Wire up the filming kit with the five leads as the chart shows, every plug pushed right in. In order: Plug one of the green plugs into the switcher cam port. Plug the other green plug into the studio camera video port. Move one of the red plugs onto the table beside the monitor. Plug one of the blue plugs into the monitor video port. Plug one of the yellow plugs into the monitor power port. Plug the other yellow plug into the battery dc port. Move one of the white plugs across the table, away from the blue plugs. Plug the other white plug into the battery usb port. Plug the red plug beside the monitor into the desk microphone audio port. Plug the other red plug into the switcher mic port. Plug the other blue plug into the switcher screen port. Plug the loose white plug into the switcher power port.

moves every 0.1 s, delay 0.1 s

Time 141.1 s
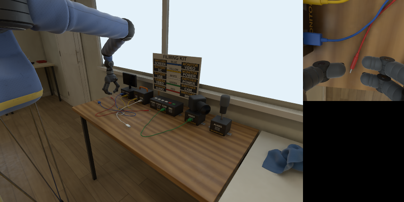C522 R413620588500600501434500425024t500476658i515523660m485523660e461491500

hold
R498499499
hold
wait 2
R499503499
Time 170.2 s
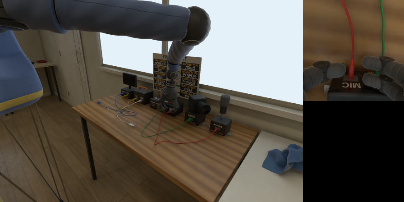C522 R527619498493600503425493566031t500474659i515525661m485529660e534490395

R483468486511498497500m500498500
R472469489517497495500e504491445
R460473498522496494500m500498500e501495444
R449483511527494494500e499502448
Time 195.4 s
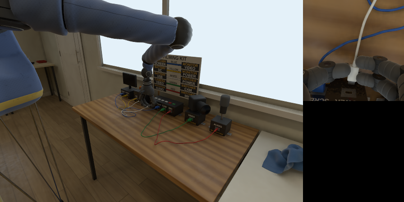C522 R493625523501600505423497564007t500484659i515512659m485516661e526497425

R502498502499499500500
R503498503499498499500
R504498502498498499500
R503497501
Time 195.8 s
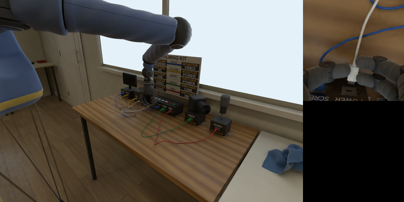C522 R495624524501600504422499563007t500484659i515512659m485516661e525496427

R501497501499499499500
hold
hold
hold
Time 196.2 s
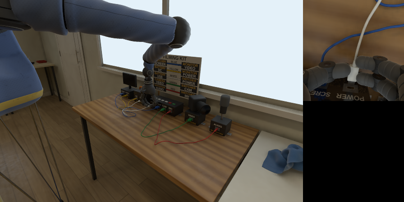C522 R496624524502600502421500562007t500484659i515512659m485516661e525496428

hold
hold
hold
R498499500
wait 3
R500498500
R501497501
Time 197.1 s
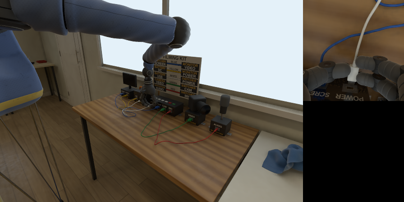C522 R496624525502600502421500562007t500484659i515512659m485516661e525496428

R501497502500499499500
R502498503
R502499503
R503498503
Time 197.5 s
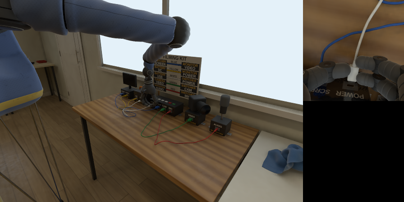C522 R497624526503600502421501561007t500484659i515512659m485516661e524496429

R503498503
R503498504
R503499505t500514492i500491495m500486493
R505499506t500515491i500489494m500485492
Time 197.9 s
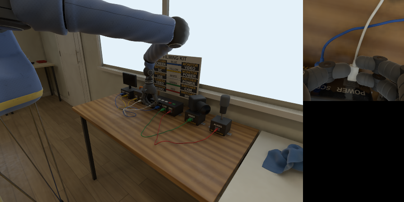C522 R498624527503600502421501561007t500484659i515512659m485516661e524496430

R499498499t500517489i500488493m500484491
hold
hold
hold
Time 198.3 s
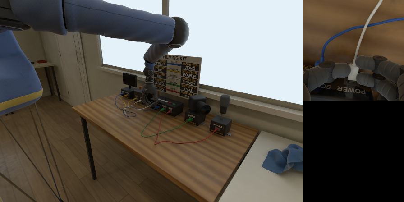C522 R498624527503600502421501561007t500484659i515512660m485516661e524496430

hold
hold
Rt500514492i500490495m500486493
R500499501t500515491
R501499503t500513493i500492496m500487494
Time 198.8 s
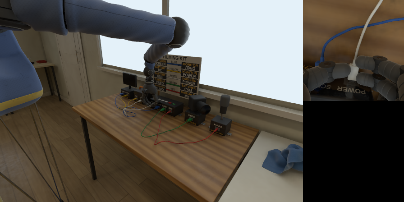C522 R498624527503600502421501561007t500484659i515512660m485516661e524496430

R503498504t500514492i500490495m500486493
R504498505t500516491i500489494m500485492
R504499506t500517489i500488492m500483491
R505499506
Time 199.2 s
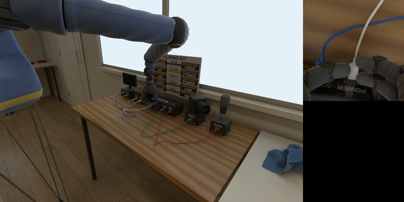C522 R499624528503600502421501561007t500484659i515512661m485516661e524496430

R505499506
R504498505
hold
hold
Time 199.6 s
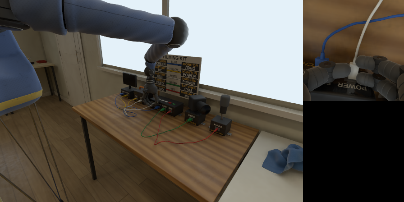C522 R499624528503600502421501561007t500484659i515512661m485516661e523496431

R501499503
R499499501t500513492i500490494m500487493
R499499500t500505497i500497498m500495498
Rt500499500i500501500m500501500
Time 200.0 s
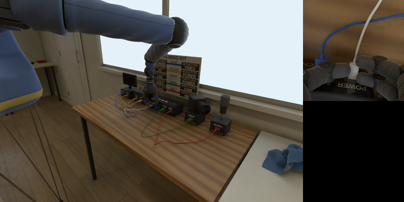C522 R499624528503600502421501561007t500484659i515512661m485516661e524496430

Rt500498500i500502500m500502500
Rt500496500i500504500m500504500
Rt500495500i500505500m500505500
Rt500491501i500511500m500509500
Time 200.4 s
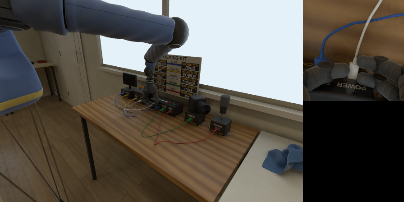C522 R499624529503600502421501561013t500481659i515516661m485518661e524496431

Rt500491501i500507500m500508500
Rt500493501m500507499
Rt500496500
R499497499t500497500m500502499
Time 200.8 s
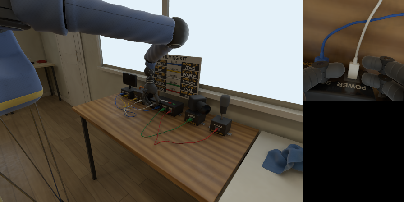C522 R499624529503600502421501561028t500474659i515523661m485526660e524496431

R498491497t500498500
R495483495m500499499
R487471488500500501500t500503500m500497500
R479461479t500497500i500506499m500503500e509482483
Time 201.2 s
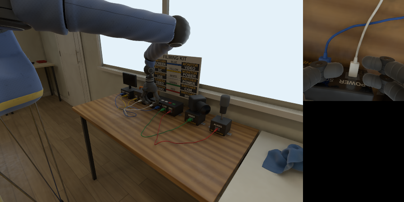C522 R496615525502600503421500561028t500473659i515523661m485525659e525493427

R473458469502500501500t500493500i500510500m500507501
R469460463506500500500i500509500
R468465458512500499500
R469468458517500498500e517492433
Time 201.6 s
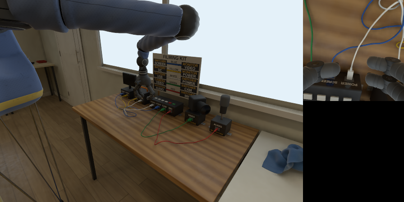C522 R483599509504599517421493561044t500466659i515532660m485532660e532487409

R469471457521500497500e514491427
R468472457524500496500e511497420
R469474460525500496500e506505417
R471477464525499496500e499508416
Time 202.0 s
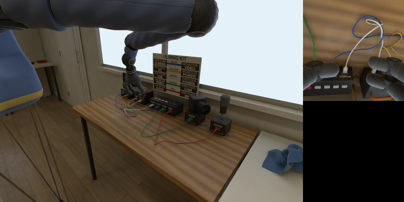C522 R471587493511586549420478555045t500465659i515533661m485533660e536485379

R477481471522499496500e495508422
R485487480516500497500e494508437
R492492489510500499500
R497496496
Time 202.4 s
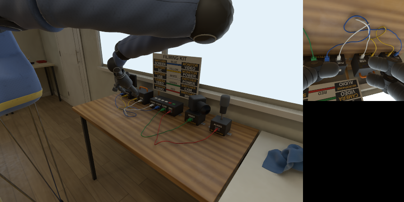C522 R465582486514575565419472551045t500465659i515533660m485533660e534488357

hold
R498499500501500500500
hold
hold
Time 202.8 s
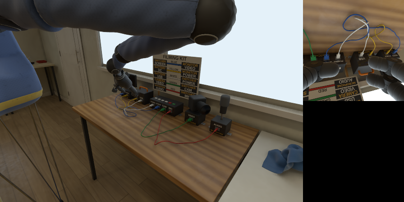C522 R466583486514574566419471550045t500465659i515533660m485533660e534488354

hold
hold
hold
hold
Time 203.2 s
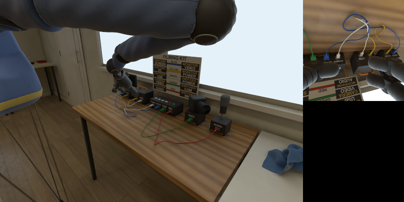C522 R466582486514574566419471550045t500465659i515533660m485533660e534488354

hold
hold
hold
hold
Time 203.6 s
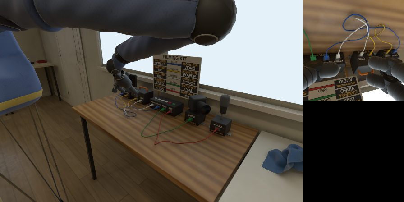C522 R466582486514574566419471550045t500465659i515533660m485533660e534488354

done
